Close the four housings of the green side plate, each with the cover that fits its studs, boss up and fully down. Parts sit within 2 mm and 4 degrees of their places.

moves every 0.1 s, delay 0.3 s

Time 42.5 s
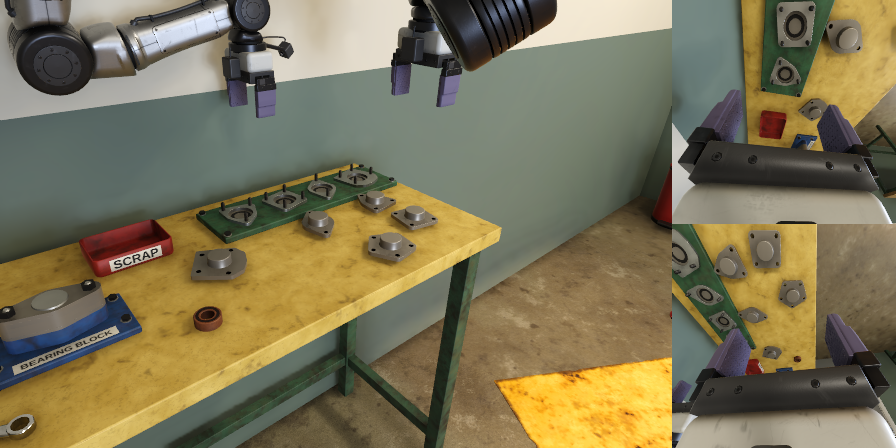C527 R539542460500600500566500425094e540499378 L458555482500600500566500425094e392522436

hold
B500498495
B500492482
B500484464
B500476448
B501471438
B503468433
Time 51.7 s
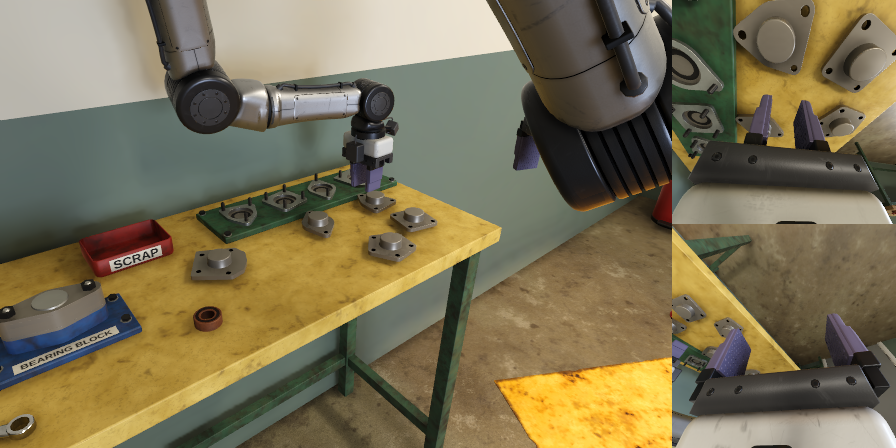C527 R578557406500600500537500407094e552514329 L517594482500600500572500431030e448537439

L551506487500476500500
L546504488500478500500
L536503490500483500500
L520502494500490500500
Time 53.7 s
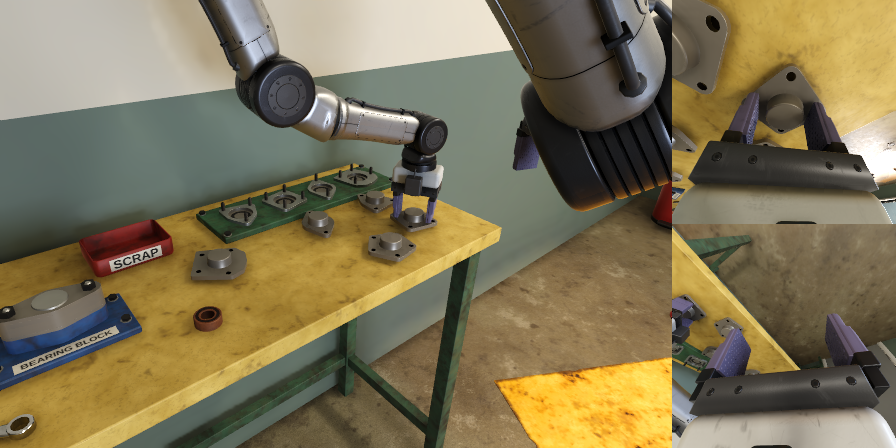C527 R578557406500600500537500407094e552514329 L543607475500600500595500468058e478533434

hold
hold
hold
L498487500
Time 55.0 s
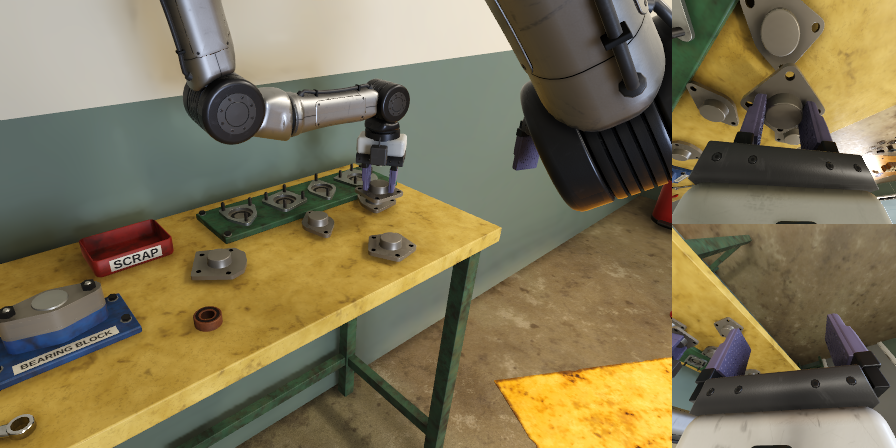C527 R578557406500600500537500407094e552514329 L518593480501600500599499484042e455539429

L445499512500491500500
L445499513500491500500
L447500513500491500500
L449503511500491500500
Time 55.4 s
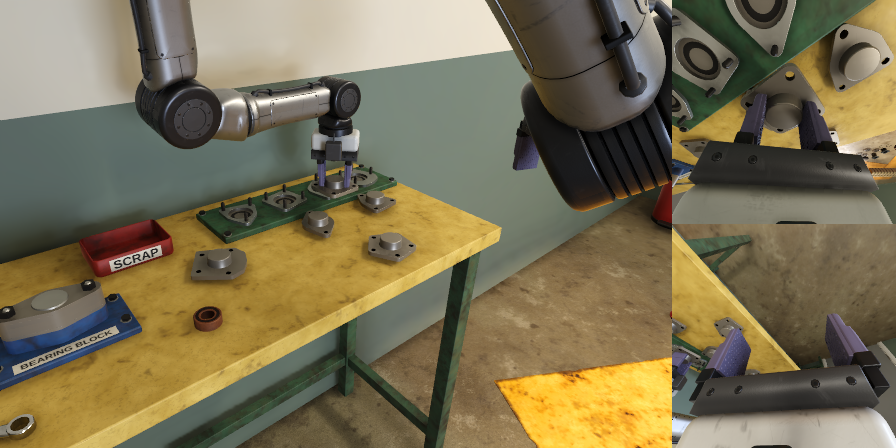C527 R578557406500600500537500407094e552514329 L497593484500600500600500495042e442540426

L463508508500494500500
L478512505500497501500
L492509502
L498502501500499500500
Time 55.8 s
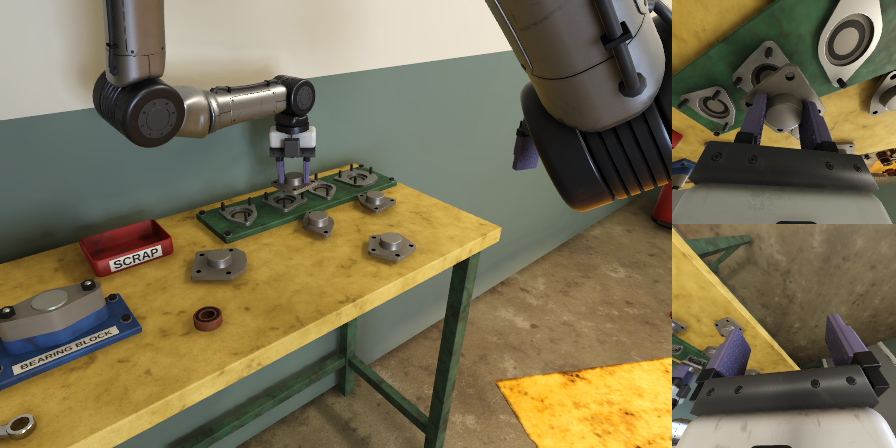C527 R578557406500600500537500407094e552514329 L474595489501600500600499509042e427538423

hold
hold
hold
L500499500
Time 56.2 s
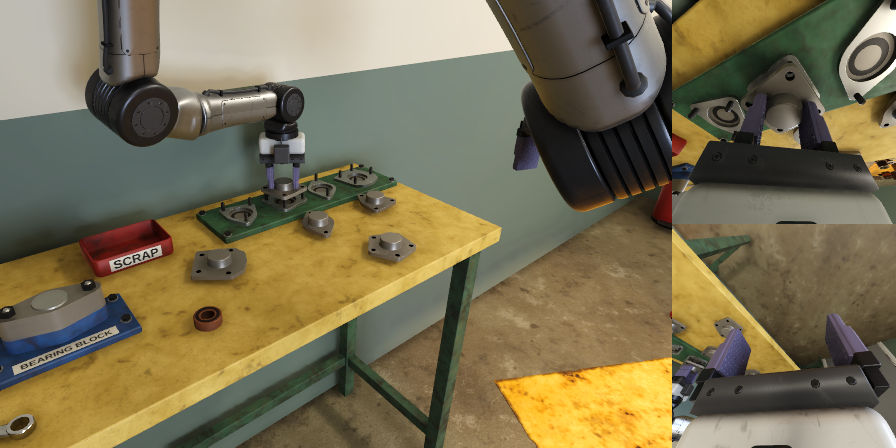C527 R578557406500600500537500407094e552514329 L472598489500600500599500510042e426538423

L500500500
L500502500
L500503501
L500504501
L500504501
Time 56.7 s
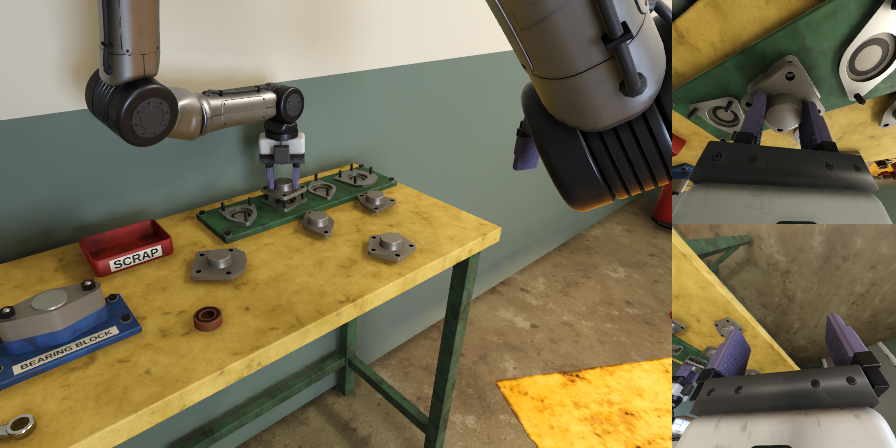C527 R578557406500600500537500407094e552514329 L472599489500600500599500510042e427538423

L500504500
L500504500
L500504500
L500504500
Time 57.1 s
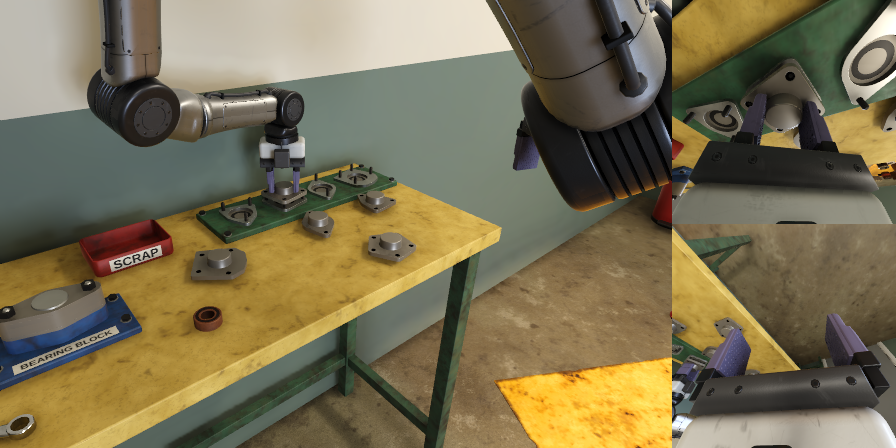C527 R578557406500600500537500407094e552514329 L472601489500600500599500510042e427538423

L500504501
L500503501
L500501500
L500501500
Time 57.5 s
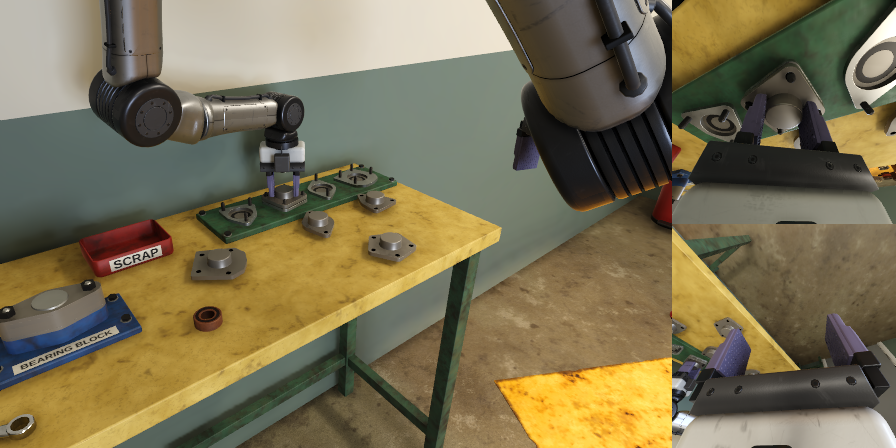C527 R578557406500600500537500407094e552514329 L472603489500600500599500510042e428538423

hold
hold
L500498500
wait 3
L500500501500500500510
L500500501500500500508
hold
L500500500
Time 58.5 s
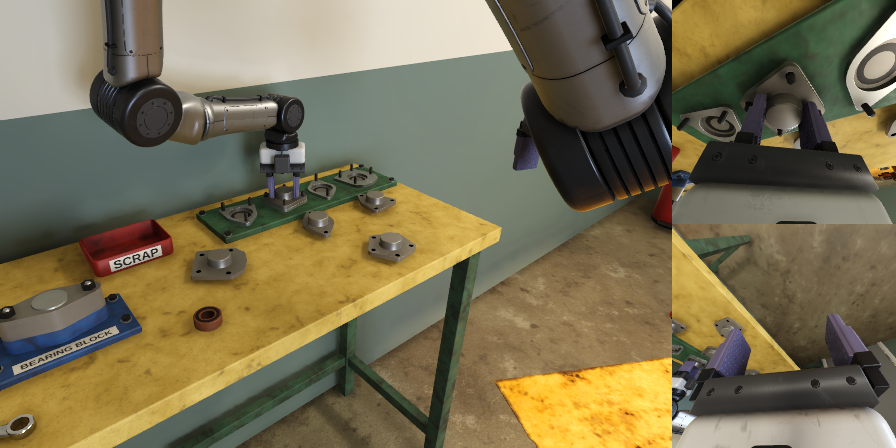C527 R578557406500600500537500407094e552514329 L472603489500600500599500510042e428538423

hold
hold
L500497499
L501485498500502500500
L505475494500504500508
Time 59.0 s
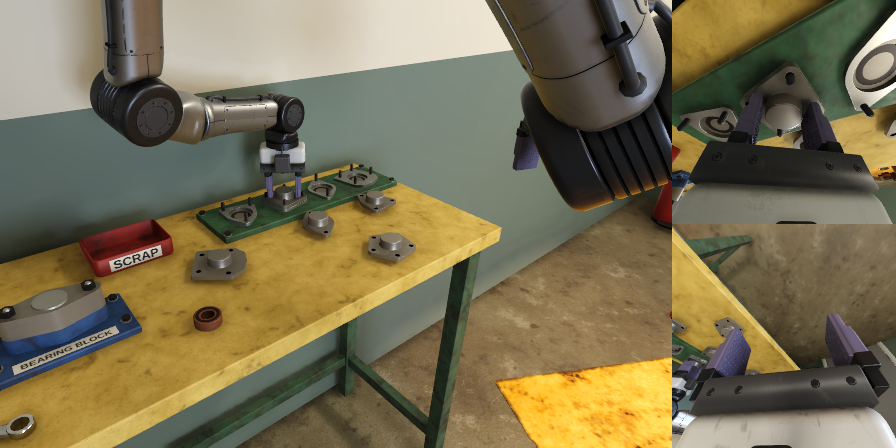C527 R578557406500600500537500407094e552514329 L472603490500600500599500510050e428538424

L517478482500506500500
L528489468500508500500
L535498460500509500500
L535503460500509500500
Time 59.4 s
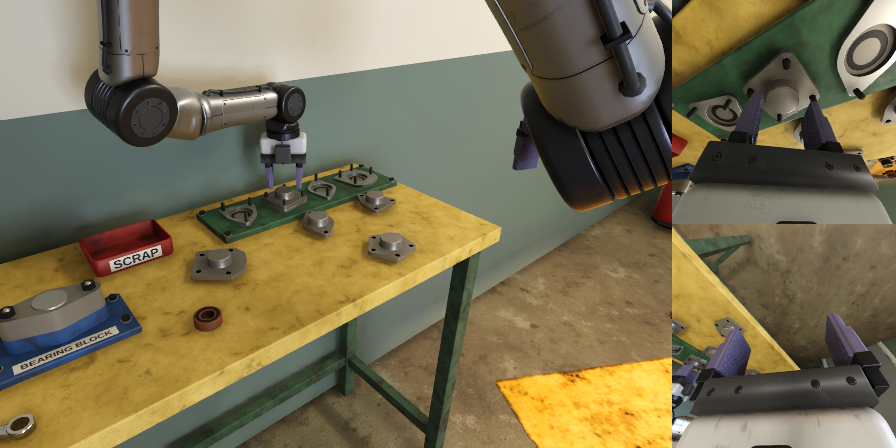C527 R578557407500600500537500407094e552514329 L475596486500600500600500505053e426538421

L531504467500508500500
L524504474500506500500
L513502485
hold
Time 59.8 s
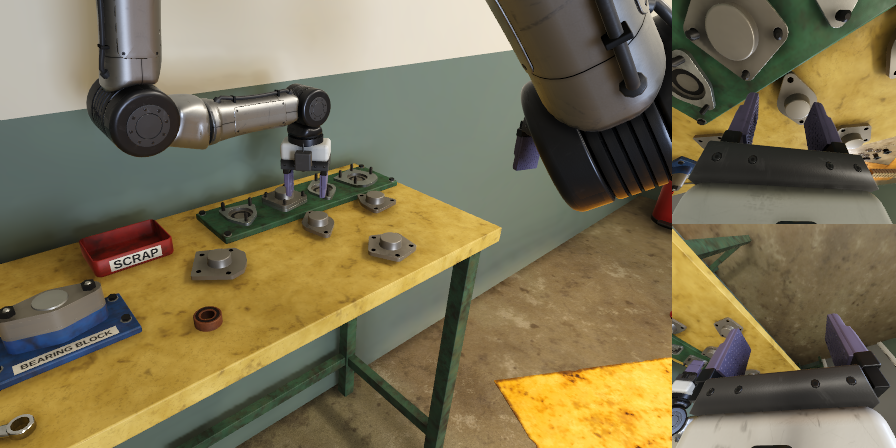C527 R579557406500600500537500407094e552514329 L489596471500600500600500492058e431539414

hold
L500500501
L500503500
L500514500
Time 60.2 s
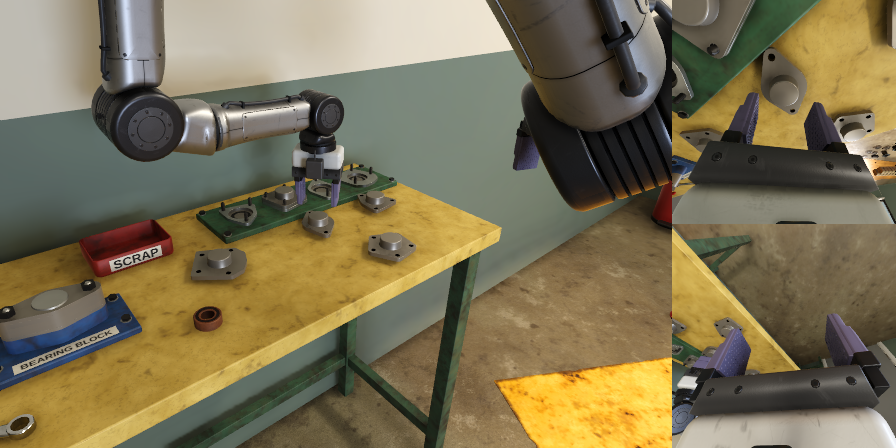C527 R578557406500600500537500407094e552514329 L492596467500600500599500490058e433540412

L500524500
L500526500500501500500
L499520500
L499511500
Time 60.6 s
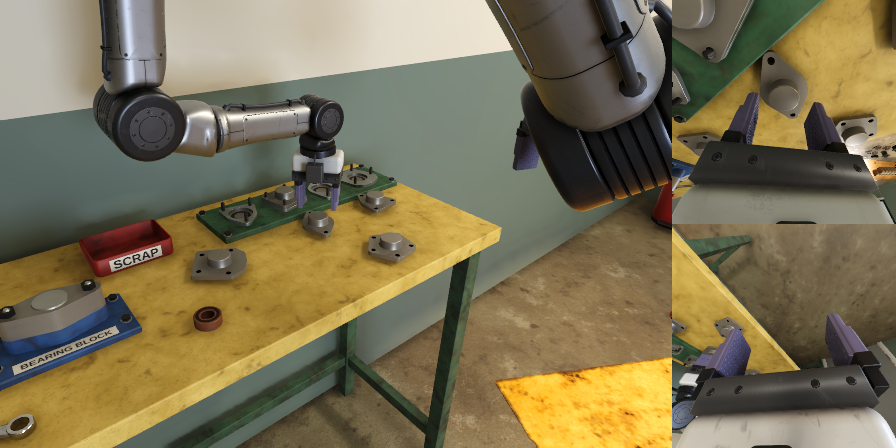C527 R578557406500600500537500407094e552514329 L493602467500600500600500490058e434540412

hold
hold
L500500500500500500472
hold
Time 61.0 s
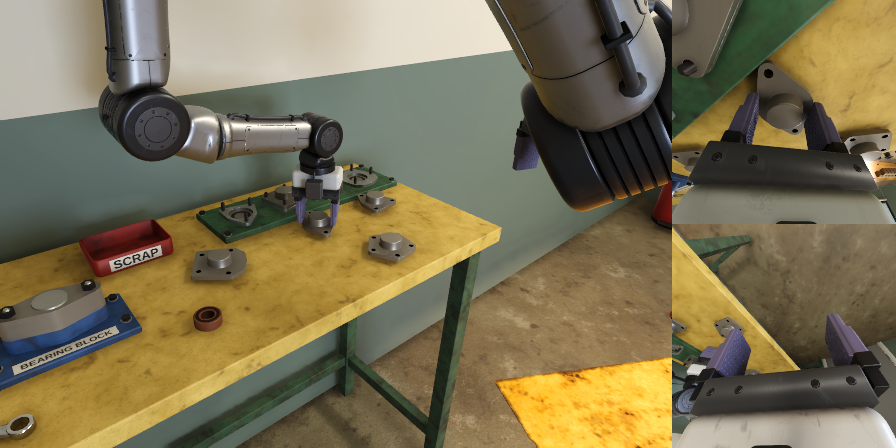C527 R578557406500600500537500407094e552514329 L492607467500600500599500489058e434540413

hold
hold
hold
hold
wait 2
